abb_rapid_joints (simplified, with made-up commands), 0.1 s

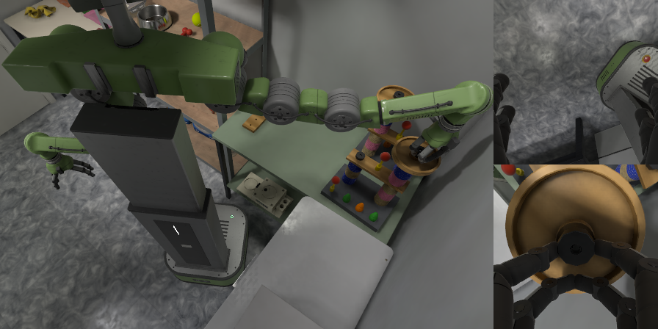R joints 92 77 -4 39 120 147 94, 55 -830 1140, 0 0 -100, 42 -91 0, 27, tips 17 -21 146, 18 23 146, -18 3 140, -18 -6 140. L joints 102 -19 31 94 130 135 148, 9 507 842, 0 0 -100, 51 -86 0, 126, tips 18 74 147, 18 -74 147, -18 -74 147, -18 74 147. Torso joints 773. Base. Camera -546 -357 1942, 53 9 -84, 12 -99 -3
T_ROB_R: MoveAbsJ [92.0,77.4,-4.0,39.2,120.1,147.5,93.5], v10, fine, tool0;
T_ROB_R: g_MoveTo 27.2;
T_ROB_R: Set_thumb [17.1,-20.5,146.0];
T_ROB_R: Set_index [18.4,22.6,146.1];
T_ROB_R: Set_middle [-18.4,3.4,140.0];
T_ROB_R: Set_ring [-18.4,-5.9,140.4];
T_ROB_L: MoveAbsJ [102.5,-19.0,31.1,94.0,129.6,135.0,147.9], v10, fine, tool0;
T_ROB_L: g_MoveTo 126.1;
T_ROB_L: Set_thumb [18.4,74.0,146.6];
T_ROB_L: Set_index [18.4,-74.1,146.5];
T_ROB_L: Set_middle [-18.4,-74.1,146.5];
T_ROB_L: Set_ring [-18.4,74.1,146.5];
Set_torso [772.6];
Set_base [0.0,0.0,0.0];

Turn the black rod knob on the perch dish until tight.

T_ROB_R: MoveAbsJ [91.7,77.2,-4.1,39.3,120.2,147.5,94.2], v30, fine, tool0;
T_ROB_R: g_MoveTo 12.0;
T_ROB_R: Set_thumb [18.8,16.8,124.2];
T_ROB_R: Set_index [18.4,-27.5,113.2];
T_ROB_R: Set_middle [-18.4,-26.0,119.2];
T_ROB_R: Set_ring [-18.4,24.6,118.9];
T_ROB_L: MoveAbsJ [102.3,-19.0,31.1,94.1,129.5,135.0,148.0], v10, fine, tool0;
Set_base [0.1,0.0,0.0];
